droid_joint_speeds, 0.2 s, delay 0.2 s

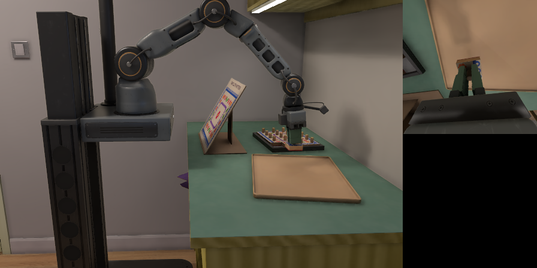R joints 8 53 85 1 36 -11, 600 -71 100, 10 0 -99, 4 -100 1, 11. Torso joints 587. Base. Camera 238 -1207 406, 4 97 -24, 100 -4 0

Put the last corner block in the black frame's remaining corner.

[-0.47, 0.02, -0.03, -0.08, 0.01, 0.43, 1.00, 0.000, 0.000, 0.000, 0.00]
